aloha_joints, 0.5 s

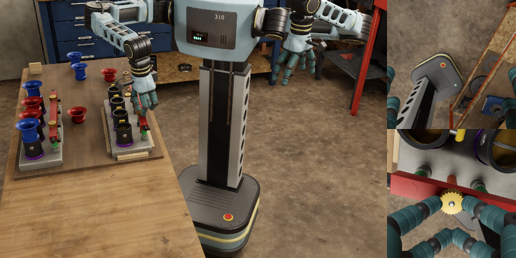R joints 98 31 -97 92 -79 87 8, 484 -97 982, -6 4 -100, -63 -78 0, 17, tips 19 -16 130, 19 17 131, -19 6 126, -19 -5 126. L joints 126 82 -95 117 -71 114 9, 355 353 1132, 0 0 -100, 87 -50 0, 112, tips 19 66 131, 19 -66 131, -19 -66 131, -19 66 131. Torso joints 695. Base. Camera 1593 489 1702, -79 -30 -54, -35 93 1
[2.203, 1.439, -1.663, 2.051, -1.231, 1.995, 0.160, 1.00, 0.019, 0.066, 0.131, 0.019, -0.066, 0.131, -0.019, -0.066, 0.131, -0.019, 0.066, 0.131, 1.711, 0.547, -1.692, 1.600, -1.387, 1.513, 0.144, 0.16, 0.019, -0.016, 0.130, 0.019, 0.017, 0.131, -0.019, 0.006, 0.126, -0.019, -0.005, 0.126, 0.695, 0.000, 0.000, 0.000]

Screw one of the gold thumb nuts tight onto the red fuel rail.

[2.204, 1.439, -1.663, 2.052, -1.230, 1.995, 0.162, 1.00, 0.019, 0.066, 0.131, 0.019, -0.066, 0.131, -0.019, -0.066, 0.131, -0.019, 0.066, 0.131, 1.769, 0.538, -1.765, 1.589, -1.386, 1.409, 1.334, 0.02, 0.019, 0.006, 0.120, 0.019, -0.016, 0.112, -0.019, -0.014, 0.114, -0.019, 0.015, 0.114, 0.695, 0.000, 0.000, 0.000]
